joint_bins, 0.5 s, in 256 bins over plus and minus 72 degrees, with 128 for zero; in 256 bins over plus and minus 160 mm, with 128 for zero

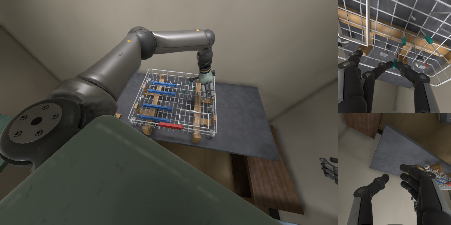R joints 110 98 -112 107 -54 18 -43, 494 -451 266, 46 45 -77, -81 57 -16, 25, tips 0 -22 145, 23 20 147, 0 21 146, -23 20 147. L joints 89 22 -99 63 -68 13 -11, 671 110 186, 7 -27 -96, 81 58 -11, 4, tips 0 12 145, 23 -77 145, 0 -10 146, -23 -87 141. Torso joints 851. Base. Camera 113 35 733, 45 29 -85, 54 -84 0

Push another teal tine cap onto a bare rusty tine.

128 128 128 128 128 128 128 51 128 128 128 128 128 128 128 128 128 128 128 128 127 126 127 124 128 129 127 0 128 128 128 128 128 128 128 128 128 128 128 128 128 128 128 128
